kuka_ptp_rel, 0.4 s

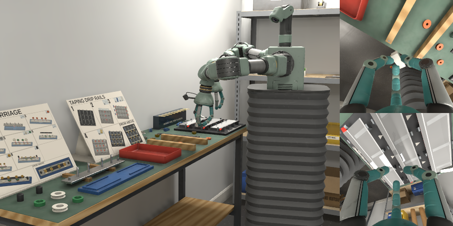R joints 106 53 -119 120 -112 87 -68, 406 -271 118, -6 0 -100, 27 -96 -2, 37, tips 0 -27 146, 23 14 147, -23 13 146. L joints 92 60 -101 130 -132 96 -1, 405 271 118, 13 1 -99, 72 -69 9, 16, tips 0 19 147, 11 -8 146, -12 -9 145. Torso joints 432. Base. Camera 60 2354 505, 23 -96 -16, -97 -23 0

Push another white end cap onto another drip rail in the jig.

R: PTP_REL {A1 0.03, A2 0.05, A3 0.01, A4 0.15, A5 -0.06, A6 0.03, A7 0.10}
R: GRIP(37.3)
L: PTP_REL {A1 0.00, A2 0.07, A3 0.02, A4 0.13, A5 -0.05, A6 0.03, A7 0.05}
L: GRIP(0.3)
SET_base({forward -1.0, left 0.8, turn_left -3.36})
